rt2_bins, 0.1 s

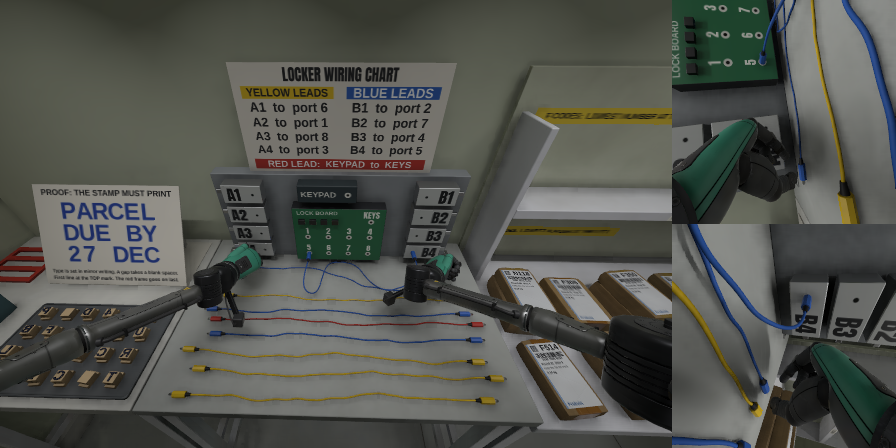R 563 -318 36, -3 -77 -64, 100 -8 6, 12, tips 15 28 125, 15 66 125, 6 43 74, -10 40 66, -22 40 59. L 631 269 38, 62 47 -63, -64 77 -6, 9, tips 15 -29 124, 15 -64 126, 7 -43 74, -10 -41 66, -22 -39 59. Base. Head 0 36. Camera 111 0 610, 78 0 -63, 0 -100 0

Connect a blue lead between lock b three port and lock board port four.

0 128 128 128 128 128 128 224 128 128 128 128 128 128 128 128 128 128 128 128 128 128 128 128 128 128 128 128 128 229 128 128 128 128 128 128 128 128 128 128 128 128 128 128 128 128 128 128 128 128
